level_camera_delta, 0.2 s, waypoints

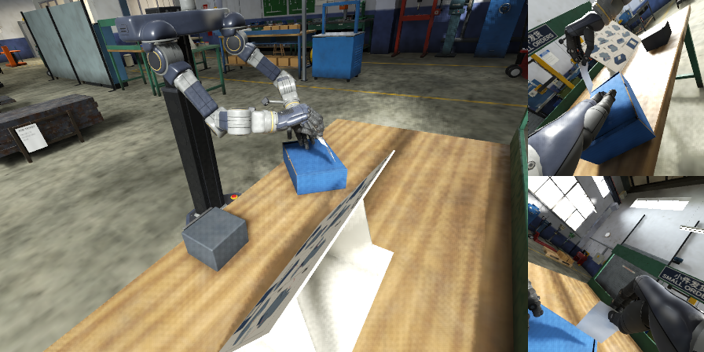R 132 326 757, 70 71 11, 70 -71 12, 0, tips 15 41 124, 21 52 125, 5 52 125, -12 49 121, -28 49 109. L 90 459 954, 5 98 -20, -21 21 96, 23, tips 55 -104 74, 27 -143 97, 5 -141 114, -18 -144 99, -40 -121 88. Base. Camera 521, -4 53 85, 100 8 0

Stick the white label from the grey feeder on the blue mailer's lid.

R496502511500500493501t502509497i499493497m500496498r500500500l500500500 L509476526501500501503i500500500m499491491r500499499l499498497 B500500500
